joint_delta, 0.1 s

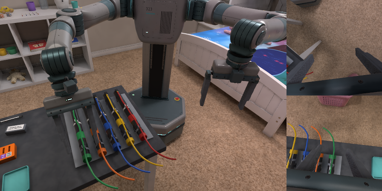R joints 94 19 -95 43 -80 65 -10, 904 -176 847, 36 24 -90, 55 -83 0, 74. L joints 96 39 -86 83 93 -98 44, 687 276 883, 0 0 -100, 0 100 0, 128. Torso joints 541. Camera 1230 51 1325, -77 -9 -63, -13 99 1

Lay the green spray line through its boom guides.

R538496493489512587499540 L500500500499500500500500
